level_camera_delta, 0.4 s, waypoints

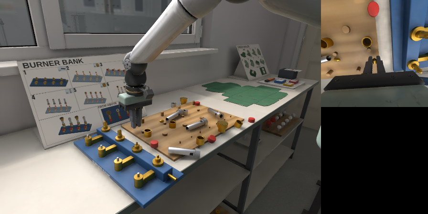R -89 316 645, -4 100 4, -77 -1 -64, 11. Base. Camera 358, 0 36 93, 100 -1 0

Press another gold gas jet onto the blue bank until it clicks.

R510470450454534472489 B500500500
